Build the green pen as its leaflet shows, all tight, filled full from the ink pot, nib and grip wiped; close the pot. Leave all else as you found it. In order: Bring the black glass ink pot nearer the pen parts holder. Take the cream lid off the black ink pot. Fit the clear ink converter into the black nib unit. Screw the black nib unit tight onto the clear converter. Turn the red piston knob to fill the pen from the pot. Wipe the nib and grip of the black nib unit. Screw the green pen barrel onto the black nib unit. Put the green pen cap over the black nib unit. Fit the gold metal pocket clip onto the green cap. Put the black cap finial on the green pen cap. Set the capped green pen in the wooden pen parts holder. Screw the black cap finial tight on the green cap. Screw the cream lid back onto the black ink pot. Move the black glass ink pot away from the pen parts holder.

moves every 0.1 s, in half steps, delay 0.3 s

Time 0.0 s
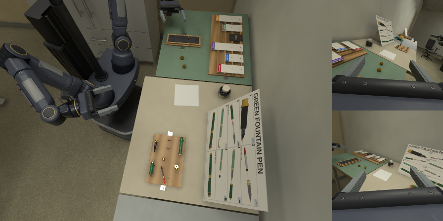C566 R437662341592508538538476411110e333643378 L500684470527508404406479472110e427636496

hold
R500496500 L500496500
R500490500e500490500 L500490500e500490500
R498480500e500480500 L498480500e500480500
R498472500e500468500 L498472500e502470500
R498462500e500462500 L498462500e500462500
R500454500e500458500 L500454500e498458500
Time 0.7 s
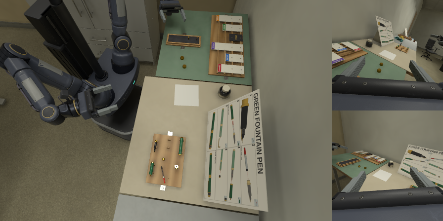C566 R437660341592508538538476411110e333643378 L500682470527508404406479472110e426635496

R500446500e500458502 L500446500e494456499
R500448500e500458502 L500446500e494456499
R498454500e500458500 L498452500e498456500
R498458500e500458500 L500458500e500456500
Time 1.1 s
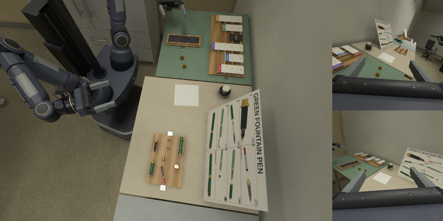C566 R437652341592508538538476411110e333635378 L500674470527508404406479472110e426627496

R498456500e500458500 L500458500e500458500
R500460500e500458500 L500460500e502460500
R500458500e500458500 L498456500e500458500
R500458500e500458498 L498458500e500458500
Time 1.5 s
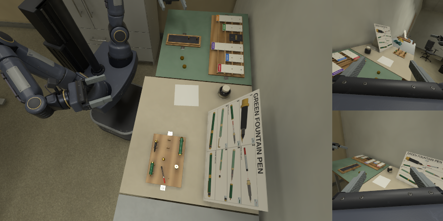C566 R437641341592508538538477411110e333624378 L500663470527508404406478472110e425616496

R498460500e500458498 L498460500e502458500
R498458500e500456500 L500458500e502458500
R500456500e500456500 L500454500e500456500
R500452500e500456500 L500452500e498456500
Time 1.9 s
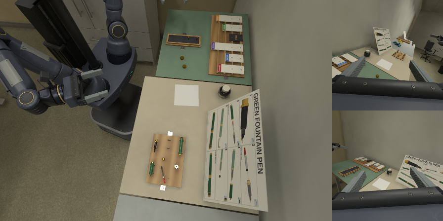C566 R437633341592508538538476411110e333618378 L499655470527508404406479472110e425609496

R498456500e500456500 L500456500e500458500
R498458500e500458500 L498458500e500458500
R500458500e500458498 L498458500e500458500
R500458500e500458498 L498458500e500458500
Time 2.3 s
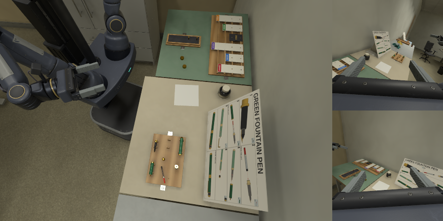C566 R437624341592508538538476411110e332608378 L500645471527508404406479472110e425600496

R500458500e500456500 L500458500e502458500
R498458500e500458500 L500458500e502458500
R499458498e500456500 L500456500e502456500
R499456498e500456500 L498456500e500456500
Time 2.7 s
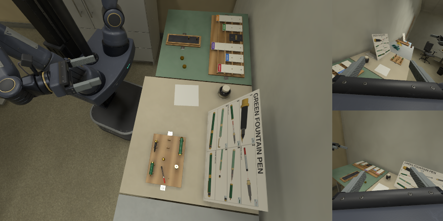C566 R437615341592508538538476411110e332599378 L499637470527508404406479472110e425591496

R500456500e500456500 L498456500e500456500
R500460500e500458500 L500460500e502458500
R500466500e500458498 L500466500e506460501
R498476500e500464498 L500476500e506466501
